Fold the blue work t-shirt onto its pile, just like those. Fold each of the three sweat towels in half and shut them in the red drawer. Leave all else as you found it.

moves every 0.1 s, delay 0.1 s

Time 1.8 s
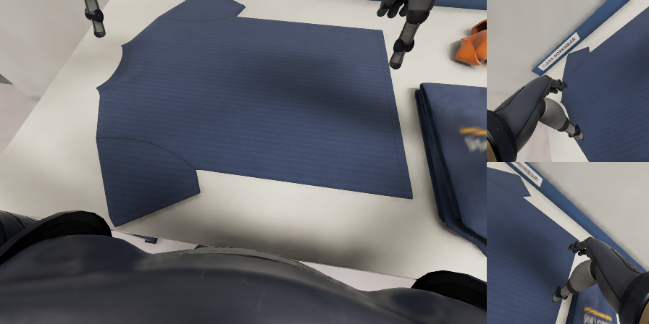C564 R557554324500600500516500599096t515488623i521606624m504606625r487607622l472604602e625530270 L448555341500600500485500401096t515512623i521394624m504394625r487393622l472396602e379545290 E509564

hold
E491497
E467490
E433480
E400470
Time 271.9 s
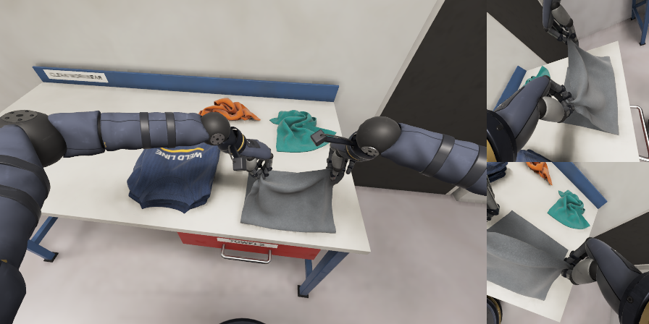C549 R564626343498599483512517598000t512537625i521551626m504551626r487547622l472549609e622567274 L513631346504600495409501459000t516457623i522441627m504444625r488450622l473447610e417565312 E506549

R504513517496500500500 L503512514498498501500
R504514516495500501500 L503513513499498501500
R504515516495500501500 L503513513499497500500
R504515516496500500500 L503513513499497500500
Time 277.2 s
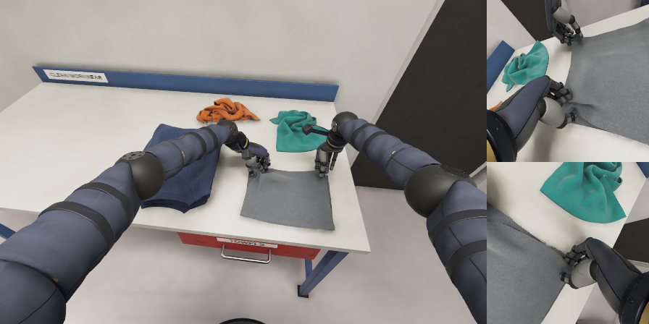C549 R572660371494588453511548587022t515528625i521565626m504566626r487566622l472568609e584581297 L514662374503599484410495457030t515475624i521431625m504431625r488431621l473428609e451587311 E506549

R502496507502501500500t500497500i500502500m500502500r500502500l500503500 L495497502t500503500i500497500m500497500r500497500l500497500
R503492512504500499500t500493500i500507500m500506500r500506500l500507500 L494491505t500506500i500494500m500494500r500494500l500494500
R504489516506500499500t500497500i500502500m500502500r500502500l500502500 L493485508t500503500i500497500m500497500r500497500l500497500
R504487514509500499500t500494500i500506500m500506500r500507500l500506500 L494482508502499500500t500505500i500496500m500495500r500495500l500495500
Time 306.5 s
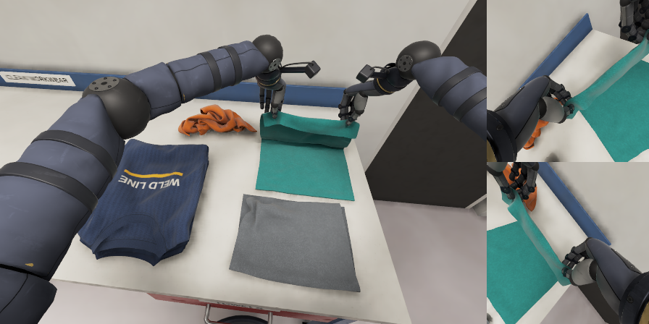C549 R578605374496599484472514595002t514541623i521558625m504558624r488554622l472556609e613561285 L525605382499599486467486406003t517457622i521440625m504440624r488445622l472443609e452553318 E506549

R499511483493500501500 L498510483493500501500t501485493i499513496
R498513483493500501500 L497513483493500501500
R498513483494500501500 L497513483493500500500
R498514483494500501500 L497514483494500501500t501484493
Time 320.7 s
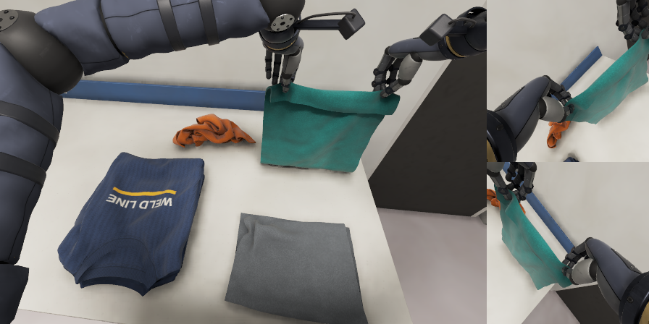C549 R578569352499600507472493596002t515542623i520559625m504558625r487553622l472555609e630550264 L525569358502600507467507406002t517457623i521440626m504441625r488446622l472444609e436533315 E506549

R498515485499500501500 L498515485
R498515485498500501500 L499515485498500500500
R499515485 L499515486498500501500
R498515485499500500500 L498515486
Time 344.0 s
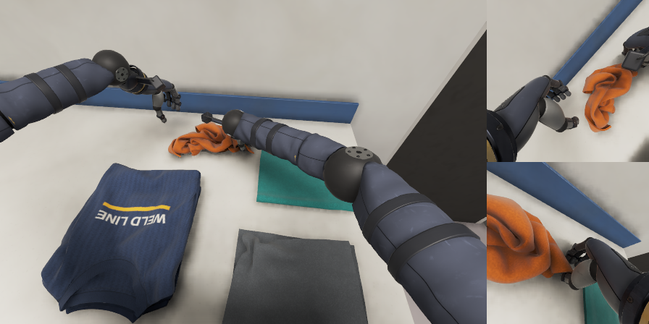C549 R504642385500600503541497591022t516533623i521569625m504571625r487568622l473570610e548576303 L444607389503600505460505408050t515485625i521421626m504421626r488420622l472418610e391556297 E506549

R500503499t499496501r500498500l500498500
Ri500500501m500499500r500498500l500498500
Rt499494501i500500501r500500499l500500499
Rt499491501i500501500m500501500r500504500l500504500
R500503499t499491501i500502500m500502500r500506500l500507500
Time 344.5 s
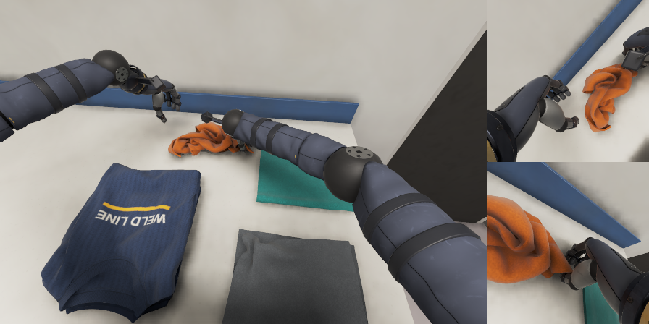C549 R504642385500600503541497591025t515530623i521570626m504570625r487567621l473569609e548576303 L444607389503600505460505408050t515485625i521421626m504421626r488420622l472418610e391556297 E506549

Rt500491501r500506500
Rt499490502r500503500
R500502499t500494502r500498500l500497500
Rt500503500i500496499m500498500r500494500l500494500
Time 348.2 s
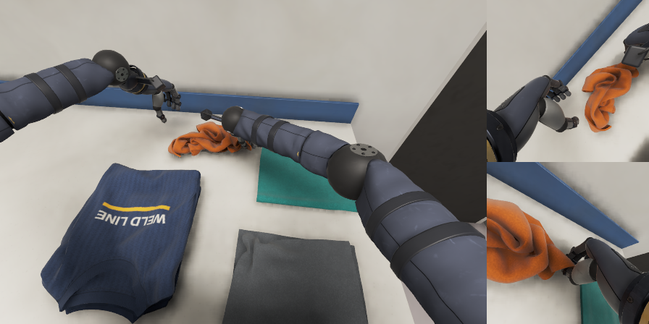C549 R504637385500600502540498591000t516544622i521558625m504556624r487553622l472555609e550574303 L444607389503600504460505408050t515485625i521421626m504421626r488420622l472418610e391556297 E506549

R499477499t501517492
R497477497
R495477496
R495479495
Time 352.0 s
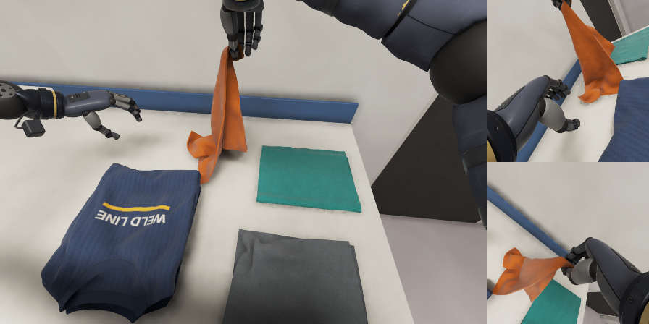C549 R497553368501600505501495600000t516544622i521558625m504556624r487553622l472555609e565527302 L423597360531592524427539444059t515490625i521416626m504416626r487416622l473413609e368558262 E506549

hold
R501498500 L501497500
R501493500e500493500 L500493500e500492500
R500487500e501487500 L500488500e500486499
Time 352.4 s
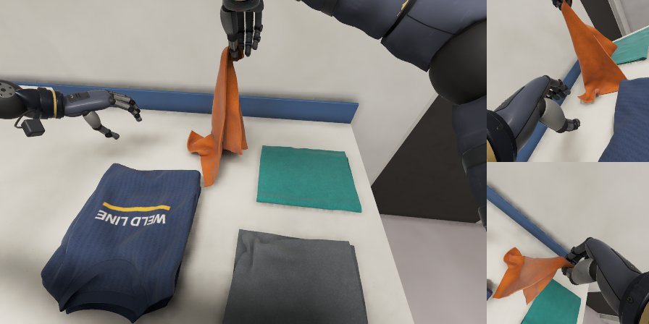C549 R497553368501600505501495600000t516544622i521558625m504556624r487553622l472555609e565526302 L423596360531592523427538444059t515490625i521416626m504416626r487416622l473413609e368557262 E506549

R500483499e501482500 L500483499e500482499
R500480499e500480500 L501480499e500480499
R501475500e499477499 L500475500e500478499
R501474500e499477499 L500474500e500479499
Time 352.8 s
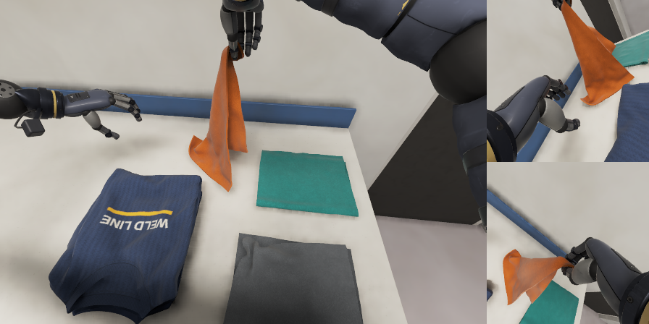C549 R497553368501600505501495600000t516544622i521558625m504556624r487553622l472555609e565526302 L423597360531592524427539444059t515490625i521416626m504416626r487416622l473413609e368557262 E506549

R500477500e499479500 L500477500e500480499
R500477500e499479500 L500479499e500479499
R500479500e500480500 L500480500e500479500
R500480499e500480500 L501479500e500480500
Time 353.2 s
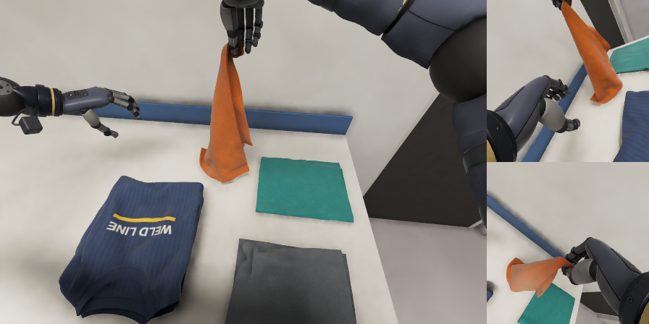C549 R497551368501600505501495600000t516544622i521558625m504556624r487553622l472555609e564525301 L423595360531592523427538444059t515490625i521416626m504416626r487416622l473413609e368557262 E506549

R500481499e501481500 L501481500e500481500
R501479500e500480500 L500480500e500480499
R501480500e500480500 L500480500e500480499
R500481500e500481500 L500480500e500481499
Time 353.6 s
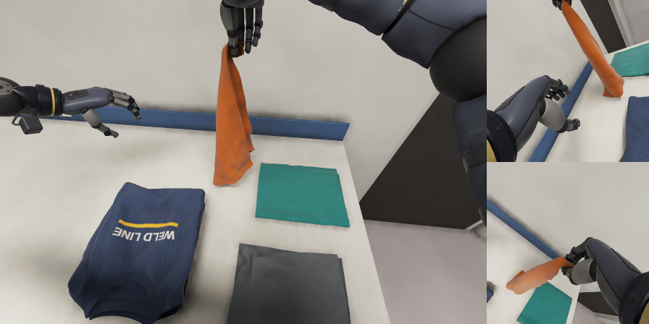C549 R497551368501600505501495600000t516544622i521558625m504556624r487553622l472555609e564525301 L423595360531592524427539444059t515490625i521416626m504416626r487416622l473413609e368557262 E506549

R500481500e500481500 L500482499e500481499
R500480500e500480500 L500481500e500480499
R500479499e500480500 L500479500e500480500
R500480499e500481500 L501480500e500480500
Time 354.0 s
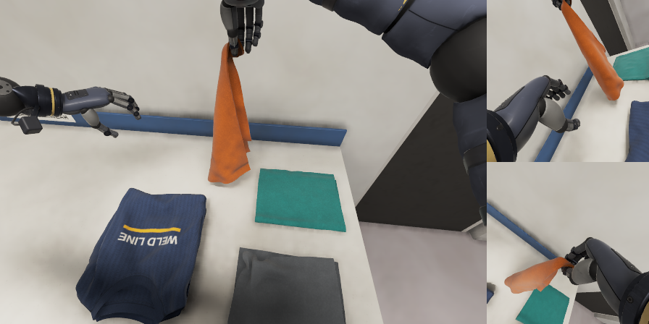C549 R497551368501600505501495600000t516544622i521558625m504556624r487553622l472555609e564525301 L423595360531592524427539444059t515490625i521416626m504416626r487416622l473413609e368557262 E506549

R500481500e500481500 L501481499e500481499
R501480500e500480500 L500480499e500480499
R501481500e501481500 L500481500e500481499
R500481499e501481500 L500481500e500481500
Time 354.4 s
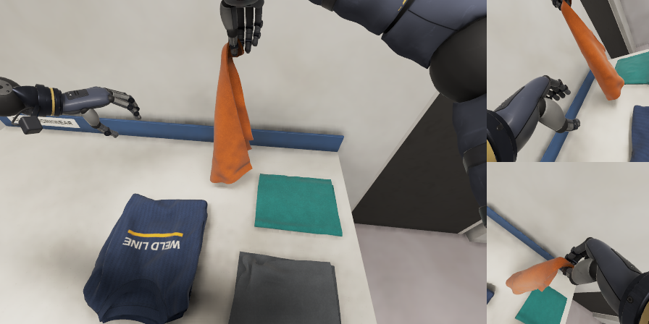C549 R497551368501600505501495600000t516544622i521558625m504556624r487553622l472555609e564525301 L423595360531592523427538444059t515490625i521416626m504416626r487416622l473413609e368557262 E506549

R500480499e500480500 L500481500e500480500
R500481500e500481500 L500480500e500480500
R501483500e501482500 L500483500e500481499
R500486500e502484501 L501487500e500483500
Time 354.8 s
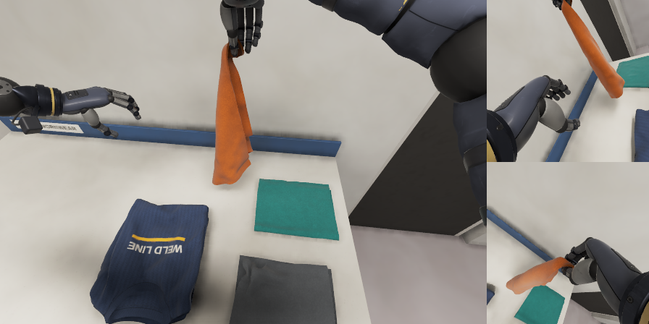C549 R497552368501600505501495600000t516544622i521558625m504556624r487553622l472555609e565526302 L423595360531592523427539444059t515490625i521416626m504416626r487416622l473413609e368557262 E506549

R500491500e501489501 L501491500e500488500
hold
hold
hold
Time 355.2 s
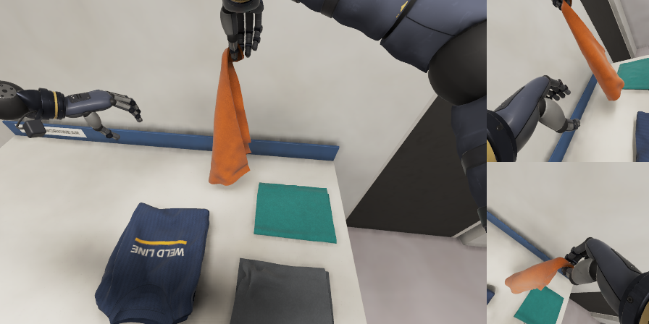C549 R497554368501600505501495600000t516544622i521558625m504556624r487553622l472555609e565528302 L423597360530592523427538444059t515490625i521416626m504416626r487416622l473413609e368558262 E506549

hold
L500499499
R501499499
R501499499500499500500
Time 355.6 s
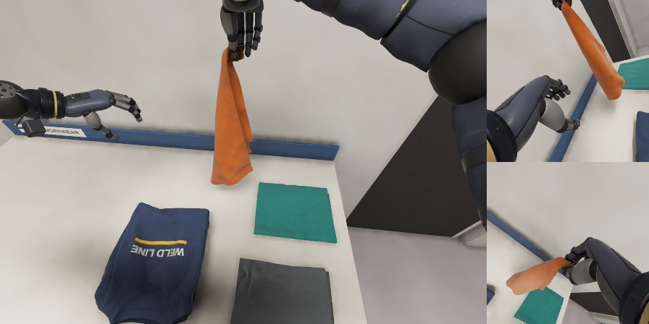C549 R497553368501600505501495600000t516544622i521558625m504556624r487553622l472555609e565527302 L423597360531592523427538444059t515490625i521416626m504416626r487416622l473413609e368558262 E506549

R502499497500497500500 L502500500499500499500
R504500494500494500500 L503500500498500499500
R506500490500490500500 L505500500497501499500
R508499487500487501500 L507500500496501499500
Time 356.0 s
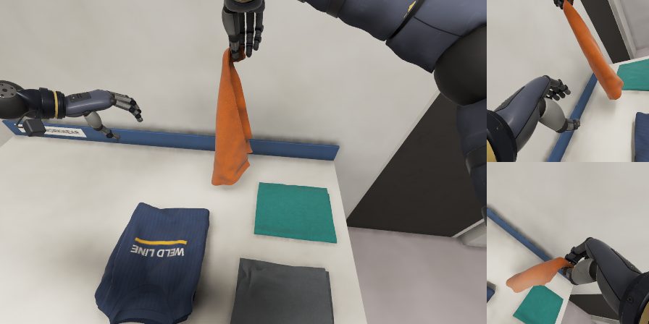C549 R498553367501600505497495600000t516544622i521558625m504556624r487553622l472555609e568528302 L424597360531592522427538443059t515490625i521416626m504416626r487416622l473413609e368558263 E506549

R509498486500485501500 L509500500495501498500
R510499485499484500500 L509500499494501498500
R509499485500483500500 L509500499494501498500
R508499485500483500500 L508500500494501499500
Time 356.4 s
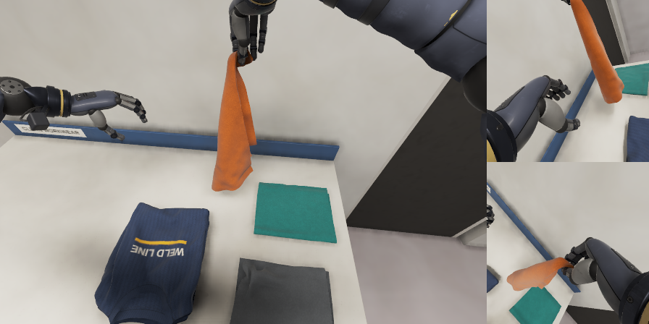C549 R501553361499600505475495597000t516544622i521558625m504555623r487553622l472555609e577531301 L427598360534593515427536442059t515490625i521416626m504416626r487416622l473413609e369559266 E506549

R508499485499483500500 L509500500494501499500
R508500485499484500500e518505495 L510501499494501498500
R508500486500484501500 L510501499494501498500
R508499485500483501500 L510500499494501498500
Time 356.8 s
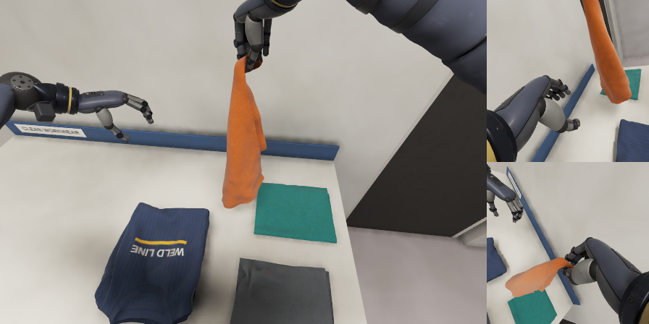C549 R505553354498600505449495586000t517544622i521558625m504555623r487553622l472555609e588535298 L432598359537593504427532439059t515490625i521416626m504416626r487416622l473413609e371560270 E506549

R508499485500483500500 L510499500494501498500
R508500486500484500500 L510500500494501498500
R508500486499484500500 L510500500495501498500
R508500486499484500500 L510500499495501498500
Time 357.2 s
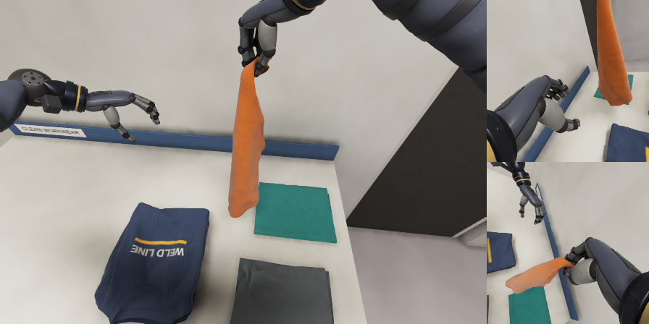C549 R509553348496600504429495570000t517544622i521558625m504555623r487553622l472555609e594539296 L436598359540592495427528438059t515490625i521416626m504416626r487416622l473413609e373561274 E506549

R507499486500483500500 L511500499494501498500
R507499485500483500500 L511500499494501499500
R508500485499484500500 L511500499494501499500
R508500486499484500500 L512500499494501498500
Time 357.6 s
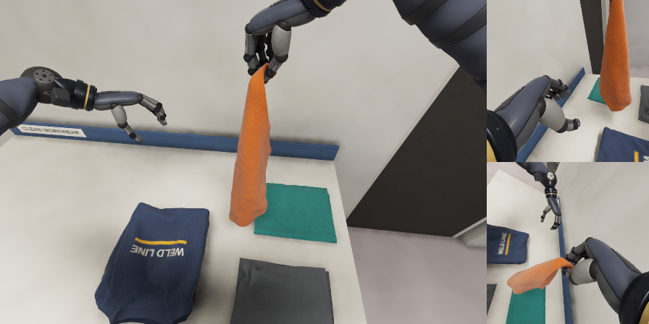C549 R512553341496600503414495550000t517544622i521558625m504555623r487553622l472555609e598543295 L441598358542590487427525437059t515490625i521416626m504416626r487416622l473413609e376561278 E506549

R507500486500483500500 L512500498494501498500
R507499485500483500500e506504497 L512500498494501498500
R507499485499484500500 L512500498494501498500
R507499486499484500500 L512500498495501498500
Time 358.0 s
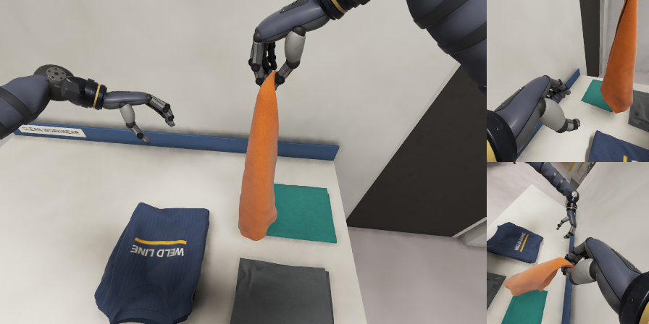C549 R515553335495600502405495530000t517544622i521558625m504555623r487553622l472555609e600545294 L446598357544587479426521436059t515490625i521416626m504416626r487416622l473413609e377562281 E506549

R506500487500484500500 L513500499495501498500e505498507
R506500487500483500500 L513501499494501499500
R506500487499483500500 L513500499494501499500
R506500488499484500500 L513500498494501498500
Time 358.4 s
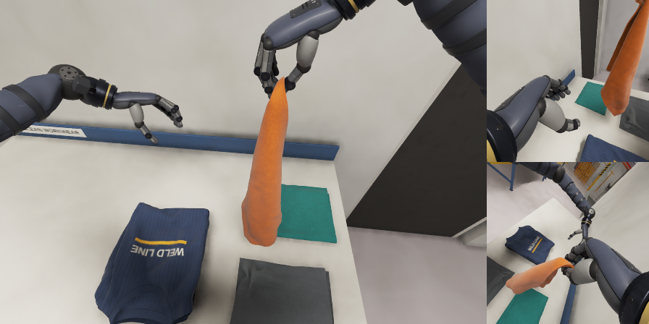C549 R518553329495600500400495502000t517544622i521558625m504554623r487553622l472555609e600548295 L452598357546584470426517435059t515490625i521416626m504416626r487416622l473413609e381562285 E506549

R506500488500484500500 L514500497494501498500
R505500488500484500500 L513500497494501498500
R505499489500484500500 L513500498494501498500
R504499490500483499500 L514501498494501498500
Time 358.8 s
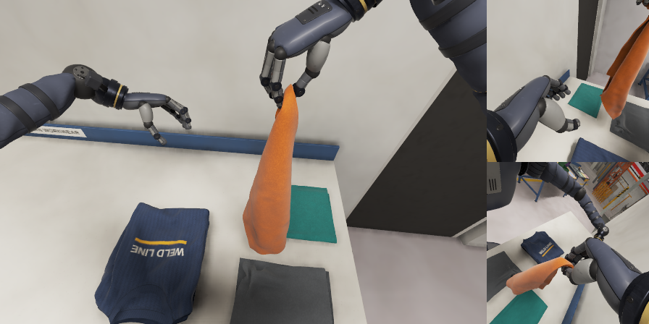C549 R520553324495600499403494478000t517544622i521558625m504554623r487553622l472555609e599550295 L458598355548579461425513435059t515490625i521416626m504416626r487416622l473413609e384563289 E506549

R504500490499483499500 L515501497494501498500
R504500491499484500500e496500502 L515501497494501498500
R504501491500484500500 L514502497494501498500
R504501490500483500500 L515502497494501498500
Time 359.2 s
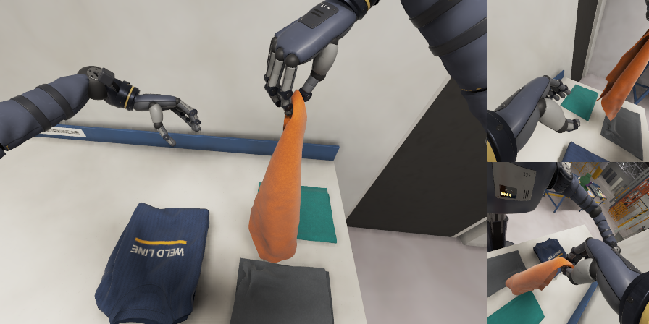C549 R522553320495600498410495457000t517544622i521558625m504554623r487553622l472555609e597550296 L464599354549574454425510435059t515490625i521416626m504416626r487416622l473413609e386564291 E506549

R504501490500483500500 L515502496495501498500
R504500492500484500500e497494501 L516502496495501498500
R504500492499484499500e498488500 L516502496494501498500
R504500491500484499500e498488500 L516502496494501499500e509501509
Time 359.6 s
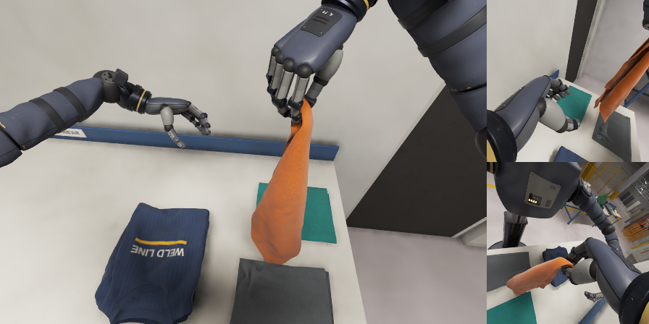C549 R524554315496600497426495433000t517544622i521558625m504554623r487553622l472555609e594548298 L471599352551568447424506436059t515490625i521416626m504416626r487416622l473413609e390566295 E506549

R503500492500483500500e497490501 L516502496494501499500e509499509
R503501493500484500500e495492502 L516502496494501498500
R503501493500485500500e496493501 L515504495494501498500
R502501494500487500500e496491501 L513503496495501498500
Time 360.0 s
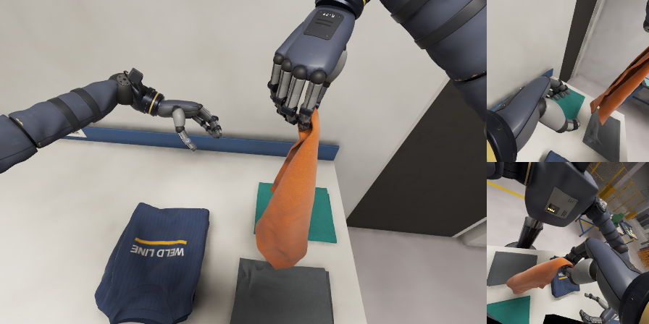C549 R525554312497600496444495417000t517544622i521558625m504554623r487553622l472555609e593545298 L478600350551561440423502437059t515490625i521416626m504416626r487416622l473413609e394567298 E506549

R501500496499490500500e496494501 L509502497497501499500
R501500498499494500500 L506501498498500499500
R501500499500497499500
hold
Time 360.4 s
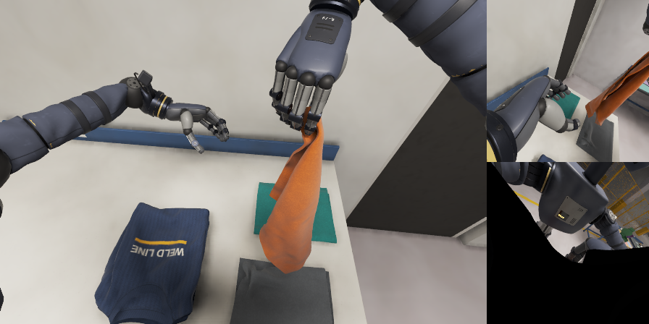C549 R526554311498600495456495410000t517544622i521558625m504554622r487553622l472555609e592543298 L482601349552557436422500437059t515490625i521416626m504416626r487416622l473413609e396568299 E506549

hold
hold
L503500496499499500500l500501500
L507500491499497499500t500498500i500502500m500502500r500502500l500503500
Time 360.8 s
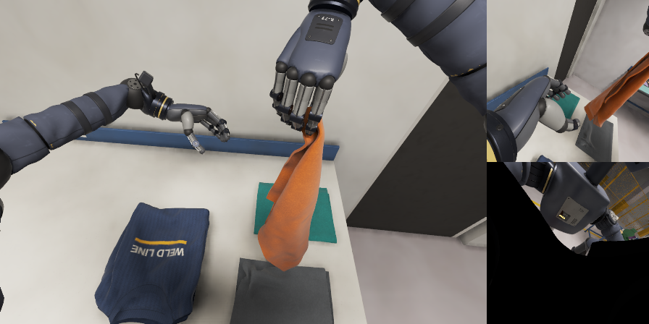C549 R526554311498600495456495410000t517544622i521558625m504554622r487553622l472555609e591543298 L482601349552557436422501437059t515490625i521416626m504416626r487416622l473413609e395568299 E506549

L511502486498495498500t500494500
L514503481497493497500t500497500m500503500r500503500
L517503477497491496500t500496500i500502500r500503500l500502500
L518503476497490496500t500490499i500506499m500504499r500505500l500504500
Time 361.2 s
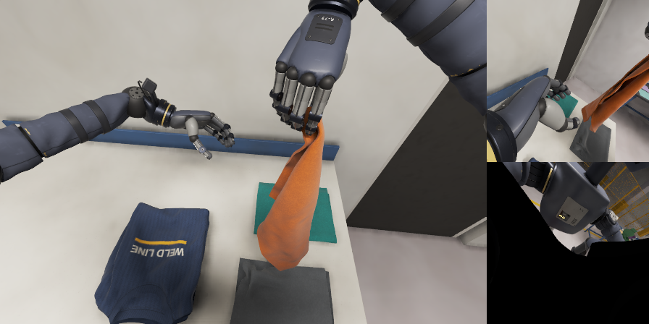C549 R526554311498600495456495410000t517544622i521558625m504554622r487553622l472555609e591543298 L488602342559553439428500431053t515486625i521418626m504418626r487418622l473416609e390570294 E506549

L519503475496491496500t500500499i500501500m500501500
L519503475496491495500t500493499i500504499m500504499r500504500l500504500e490502489
L519503476497490495500t500501500i500503500m500503500r500503500l500501500e492500491
L519503476497490496500t500497500i500502500m500501500r500504500l500504500
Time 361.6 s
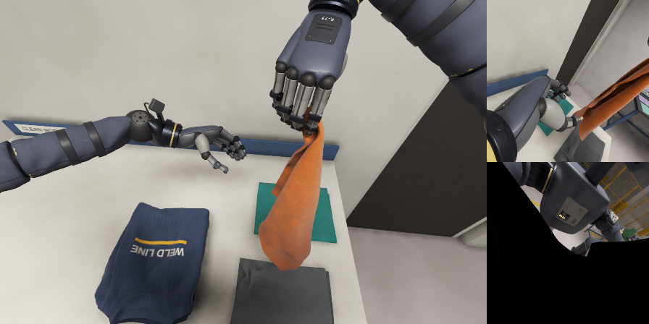C549 R526554311498600495456495410000t517544622i521558625m504554622r487553622l472555609e591543298 L497603332571546446439501421044t515481624i521422625m504422625r487423622l473421610e386571289 E506549

L518503476496491496500t500491499i500505500m500502500
L517503478497492496500t500498500i500504500m500504500l500503500
L513502484498494497500r500501500l500502500
L508501490498497498500t500500501m500501500
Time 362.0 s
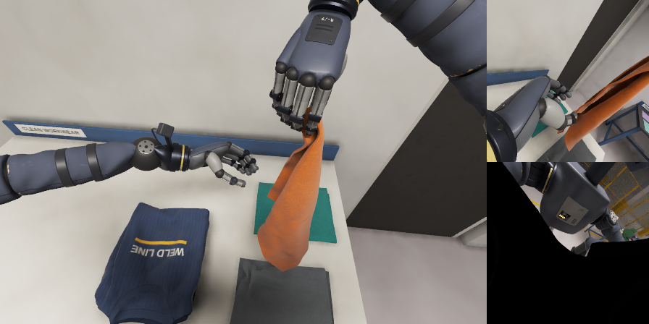C549 R526555311498600495456495410000t517544622i521558625m504554622r487553622l472555609e591543299 L505604322580539454450500414035t515476624i521427625m504425625r487426622l473424609e385571288 E506549

L504501495499499499500t500493499i500503500m500501500
L501500499500499500500t500499500i500501500
L500500500t500504500i500499500m500502500
Lt500506501
